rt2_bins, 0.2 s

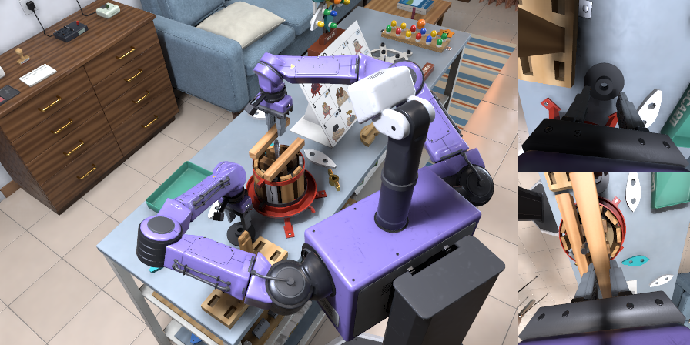R 556 -14 287, 0 0 -100, 90 43 0, 24. L 477 186 67, 0 -1 -100, 91 41 0, 49. Base. Camera -360 457 1206, 63 -27 -73, -49 -87 -10

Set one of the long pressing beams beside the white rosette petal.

0 128 112 159 128 128 137 255 129 128 161 128 128 128 123 128 128 128
